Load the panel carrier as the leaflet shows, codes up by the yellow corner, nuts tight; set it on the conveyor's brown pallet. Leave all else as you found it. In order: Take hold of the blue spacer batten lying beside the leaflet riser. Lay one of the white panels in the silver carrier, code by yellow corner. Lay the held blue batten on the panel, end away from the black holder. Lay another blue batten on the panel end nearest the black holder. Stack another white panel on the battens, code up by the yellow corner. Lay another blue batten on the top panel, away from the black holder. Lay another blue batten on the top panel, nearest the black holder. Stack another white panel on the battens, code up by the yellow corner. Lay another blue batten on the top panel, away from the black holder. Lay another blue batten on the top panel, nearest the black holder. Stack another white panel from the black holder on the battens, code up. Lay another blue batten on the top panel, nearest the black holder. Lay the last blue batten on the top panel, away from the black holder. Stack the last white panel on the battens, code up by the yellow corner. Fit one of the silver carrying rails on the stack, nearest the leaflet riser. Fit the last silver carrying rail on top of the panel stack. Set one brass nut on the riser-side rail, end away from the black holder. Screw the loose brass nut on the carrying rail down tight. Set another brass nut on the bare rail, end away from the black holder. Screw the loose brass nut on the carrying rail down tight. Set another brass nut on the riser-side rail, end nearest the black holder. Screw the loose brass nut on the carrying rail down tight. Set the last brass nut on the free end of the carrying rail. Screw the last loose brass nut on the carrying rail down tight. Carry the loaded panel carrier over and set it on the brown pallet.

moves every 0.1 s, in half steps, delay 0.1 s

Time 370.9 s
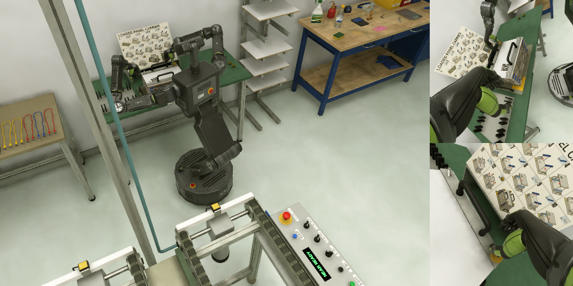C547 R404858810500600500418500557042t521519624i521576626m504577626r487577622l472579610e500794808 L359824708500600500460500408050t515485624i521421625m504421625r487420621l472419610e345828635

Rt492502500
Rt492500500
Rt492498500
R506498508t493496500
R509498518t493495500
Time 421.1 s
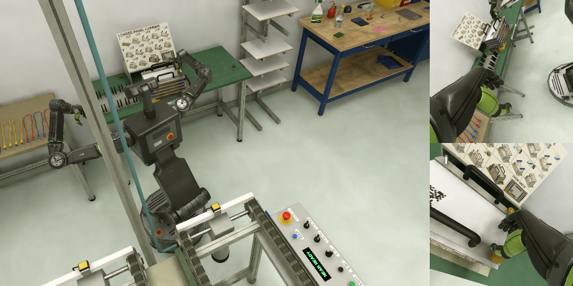C547 R422858778500600500458500591040t519521624i521576625m504577625r487577622l473579609e480814696 L301824602500600500460500408050t515485624i521421625m504421625r487420621l472419610e286828528

Rt493500500
Rt493497500
R510500502t494496500
R516500508t494494500
R524500512t494493500
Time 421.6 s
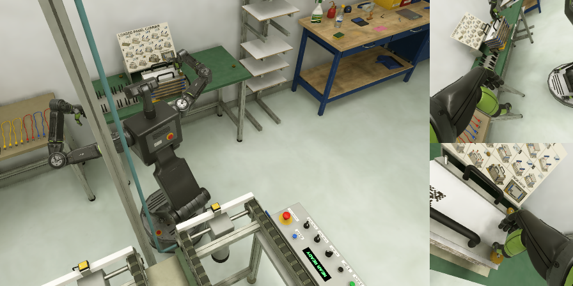C547 R422858779500600501458499591038t516524624i521576625m504577625r487577622l473579609e480814696 L301824602500600500460500408050t515485624i521421625m504421625r487420621l472419610e286828528

R531500507t494492500
R534502499t494491501
R534502488t495489501
R526502479t497487501
R514502471t501488501
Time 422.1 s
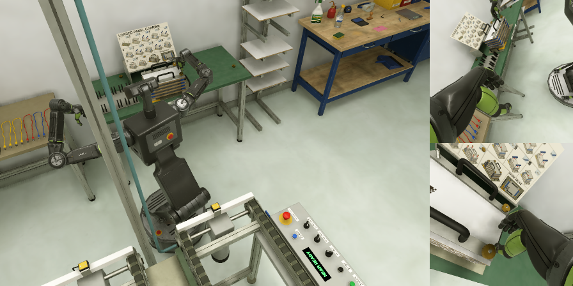C547 R429858779500600501458500591041t509521624i521576625m504577625r487577622l473579609e484815694 L301823602500600500460500408050t515485624i521421625m504421625r487420621l472419610e286828528

R499498472t503493500
R490496476t505502500
R483498481t504505500
R478498489t503506500e494490502
R475498497t504507500
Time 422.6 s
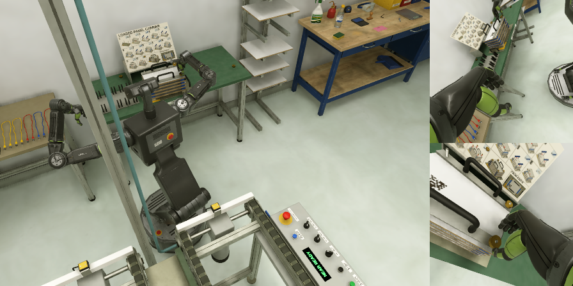C547 R428858773500600500458500591049t512512624i521576625m504577625r487577622l473579609e486815693 L301823602500600500460500408050t515485624i521421625m504421625r487420621l472419610e286828528

R473496507t505508500
R477498518t505510500
R487496525t503513499
R501498528t500514499
R515500526t497511499
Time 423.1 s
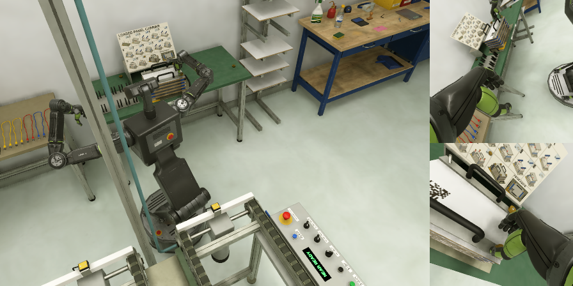C547 R422858777500600500458500591045t520516624i521576625m504577625r487577622l473579609e480813696 L301824601500600500460500408050t515485624i521421625m504421625r487420621l472419610e286828528

R523498519t495506499
R530498509t494502500
R532500498t495498500
R528500489t495494501
R522500480t496491501
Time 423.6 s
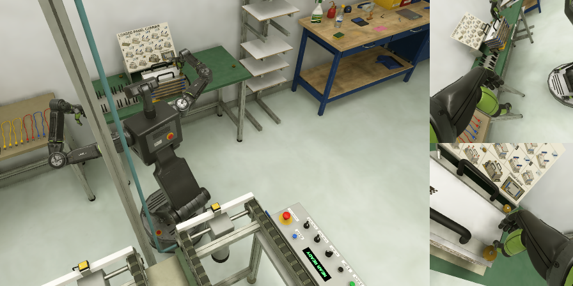C547 R427858780500600501458499591033t516529623i521576625m504577625r487577622l473579609e482814695 L301823602500600500460500408050t515485624i521421625m504421625r487420621l472419610e286827528

R513500473t497488502
R502500469t500486502
R490498470t502486501
R480498478t505490500
R473496487t505495500
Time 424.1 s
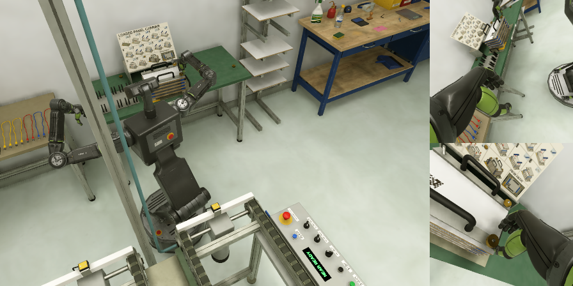C547 R429858774500600501458500591047t511514624i521576625m504577625r487577622l473579609e487816692 L302823602500600500460500408050t515485624i521421625m504421625r487420621l472419610e286828528

R471498497t504500500
R473498509t503503500
R481498517t502505500
R492496523t500507500
R504498524t498508500
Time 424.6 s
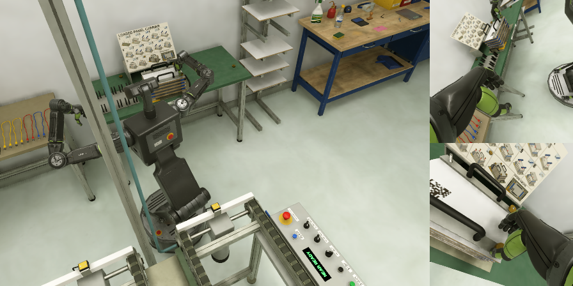C547 R422858776500600500458500591052t518509624i521576625m504577625r487577622l473579609e481814696 L301824602500600500460500408050t515485624i521421625m504421625r487420621l472419610e286828528

R514498524t496510500
R525498520t493509500
R535500512t491507500
R539502499t490502500
R536502487t491497500
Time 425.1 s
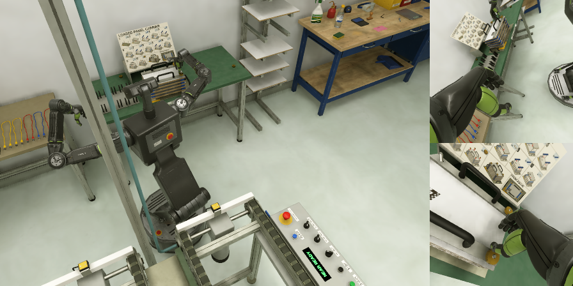C547 R425858781500600501458499591036t518525624i521576625m504577625r487577622l473579609e481815696 L301824602500600500460500408050t515485624i521421625m504421625r487420621l472419610e286827528

R526502479t493492500
R514500471t497490500
R500496470t500491500
R490496472t502494500
R482498477t503496500e505494496
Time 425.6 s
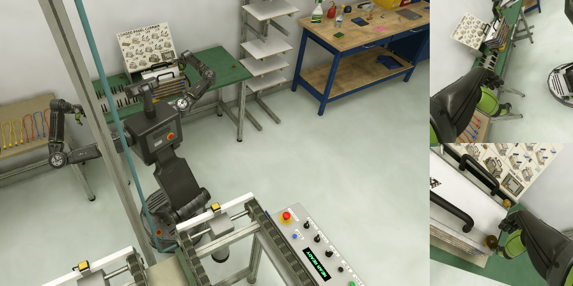C547 R430858775500600501458499591045t510517624i521576625m504577625r487577622l473579609e487816692 L301823602500600500460500408050t515485624i521421625m504421625r487420621l472419610e286828528

R473498487t504498501
R471496497t505501501
R473498509t505504501
R480498519t504507500
R489498526t502508500
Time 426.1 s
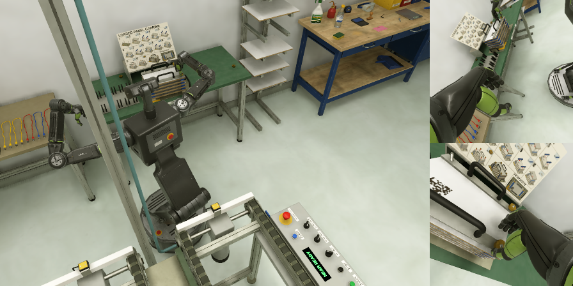C547 R423859774500600500458500591052t516509625i521576625m504577625r487577622l473579609e482814695 L301823602500600500460500408050t515485624i521421625m504421625r487420621l472419610e286828528

R501498530t500511499
R516498528t497509499
R525498520t495506499
R534500508t494502499
R538500497t494498500
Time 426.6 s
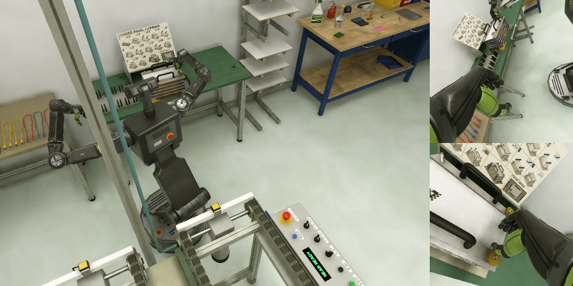C547 R424858781500600500458500591038t518523624i521576625m504577625r487577622l473579609e479814696 L301824602500600500460500408050t515485624i521421625m504421625r487420621l472419610e286827528

R533500486t495495500
R525500477t496492501
R511498469t499492501
R500496468t501493501
R489496472
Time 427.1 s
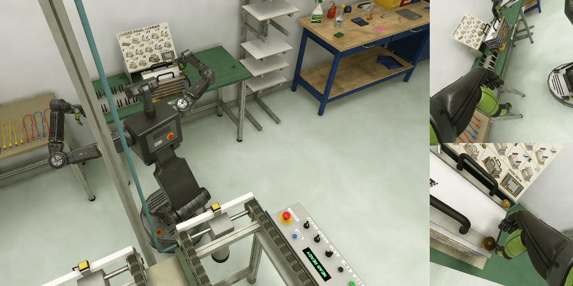C547 R431859776500600500458500591043t511518624i521576625m504577625r487577622l473579609e486816693 L301823602500600500460500408050t515485624i521421625m504421625r487420621l472419610e286828528

R485496474t503497501
R496498474t503500500
R505498476t503502500
R507498484t501503500
hold
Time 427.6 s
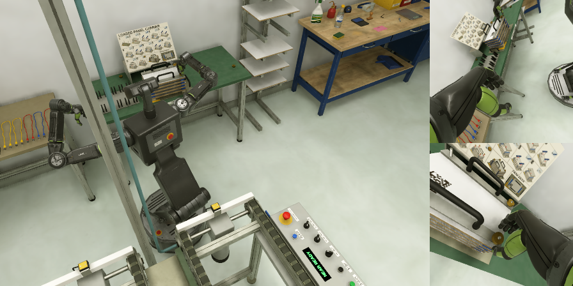C547 R429859770500600501458500591046t515515624i521576625m504577625r487577622l473579609e490817690 L301824602500600500460500408050t515485624i521421625m504421625r487420621l472419610e286828528

hold
hold
R497498499t500505500i500495500m500496500r500494500l500494500
R496498500
Rt500505500i500495500m500496500r500494500l500494500
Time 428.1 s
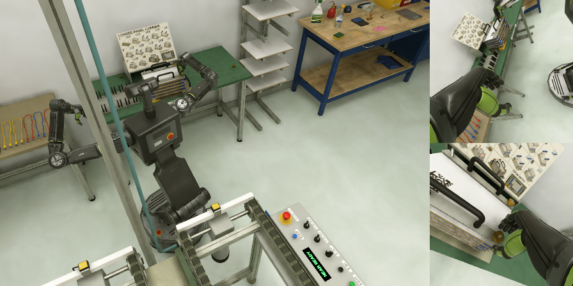C547 R429859770500600500458500591040t515519625i521574625m504575625r487574622l473575609e489817691 L301823602500600500460500408050t515485624i521421625m504421625r487420621l472419610e286828528

Rt500505500i500495500m500496500r500494500l500494500
Rt500504500i500495500m500496500r500494500
Rt500505500i500495500m500496500r500494500l500495500
Rt500500499i500495500m500496501r500494500l500495500
Ri500495500m500496501r500494500
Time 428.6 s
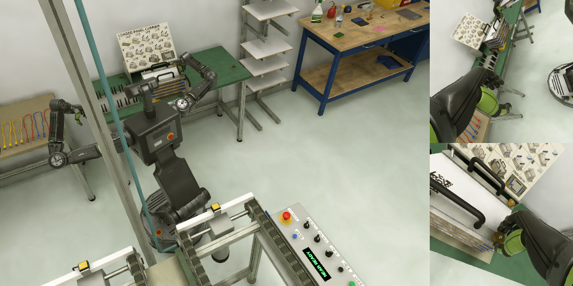C547 R429859770500600500458500591027t515525625i521566625m504569625r487565622l473567609e489817691 L301823602500600500460500408050t515485624i521421625m504421625r487420621l472419610e286828528

R499496498500506500500i500497500m500495500r500494500l500496500
R499498498500536500500i500500499m500494499r500494500l500496500
R500498496501570502500m500494499r500494500l500496500e484484509
R500496496501566502500t500500501m500495500r500494500l500496500
R499494498500534500500t501516497i500491498m501496498r500502499l500499500
